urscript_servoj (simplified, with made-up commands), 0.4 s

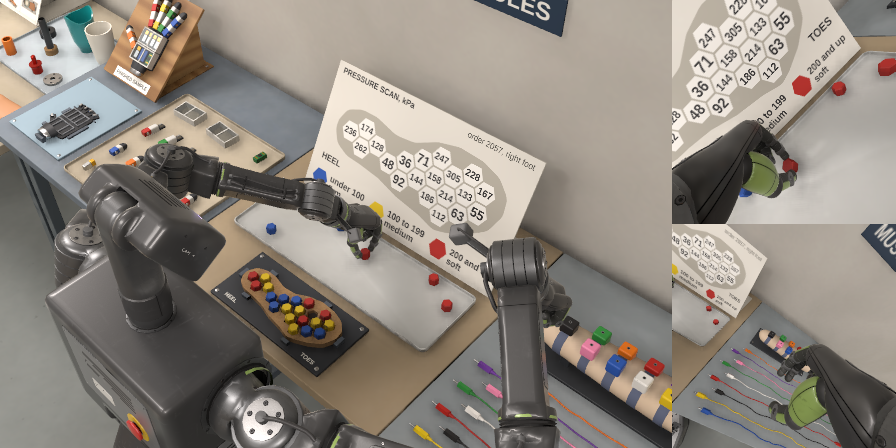R joints 109 73 -79 112 -91 94 -139, 423 -332 359, -18 3 -98, 98 -2 -18, 38, tips 15 21 124, 24 73 125, 6 73 125, -10 40 66, -21 39 59. L joints 73 34 -96 79 48 -45 54, 603 156 28, -1 0 -100, -98 18 1, 7, tips 15 -31 125, 16 -63 126, 6 -44 73, -10 -41 65, -21 -39 59. Torso joints 468. Base. Camera -285 -708 1373, 48 51 -71, 70 -71 -4
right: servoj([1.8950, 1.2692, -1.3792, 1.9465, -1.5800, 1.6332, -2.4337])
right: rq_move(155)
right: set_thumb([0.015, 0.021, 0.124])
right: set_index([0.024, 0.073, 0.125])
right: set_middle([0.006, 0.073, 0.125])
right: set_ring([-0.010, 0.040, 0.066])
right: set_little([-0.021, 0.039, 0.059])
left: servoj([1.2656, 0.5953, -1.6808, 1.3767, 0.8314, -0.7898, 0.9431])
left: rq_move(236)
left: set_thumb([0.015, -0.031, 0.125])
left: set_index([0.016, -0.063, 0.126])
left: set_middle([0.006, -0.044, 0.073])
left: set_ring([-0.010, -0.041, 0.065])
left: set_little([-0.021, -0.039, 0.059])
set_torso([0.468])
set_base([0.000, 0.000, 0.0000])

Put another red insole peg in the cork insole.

right: servoj([1.8952, 1.2697, -1.3789, 1.9473, -1.5797, 1.6336, -2.4333])
right: set_index([0.023, 0.074, 0.125])
right: set_ring([-0.010, 0.040, 0.065])
left: servoj([1.3065, 0.6348, -1.6611, 1.4735, 0.8612, -0.8669, 0.9521])
left: rq_move(255)
left: set_thumb([0.016, -0.037, 0.123])
left: set_index([0.016, -0.057, 0.124])
left: set_middle([0.006, -0.044, 0.069])
left: set_ring([-0.010, -0.041, 0.062])
left: set_little([-0.021, -0.039, 0.056])
set_base([0.000, 0.000, -0.0002])
